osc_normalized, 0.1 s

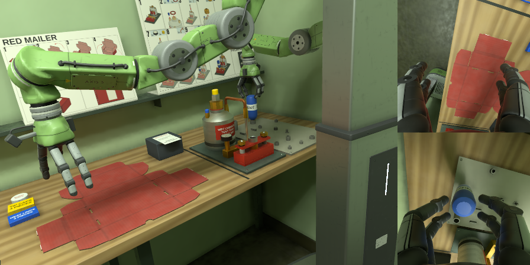R 587 -88 148, 0 0 -100, -90 -44 0, 53, tips 18 -34 147, 18 35 147, -18 35 146, -18 -34 147. L 73 763 179, 0 0 -100, 92 40 0, 126, tips 18 74 147, 18 -74 147, -18 -74 147, -18 74 147. Base. Camera -633 701 458, 88 -35 -31, -41 -91 -12

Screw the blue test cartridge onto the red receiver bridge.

[0.000, 0.003, -0.033, 0.000, 0.000, 0.000, 0.16, 0.000, 0.000, 0.000, 0.000, 0.000, 0.000, 0.000, 0.000, 0.000, 0.000, 0.000, 0.000, 0.000, 0.000, 0.000, 0.000, 0.000, 0.000, -1.00, 0.000, 0.000, 0.000, 0.000, 0.000, 0.000, 0.000, 0.000, 0.000, 0.000, 0.000, 0.000, 0.000, 0.000, 0.000]
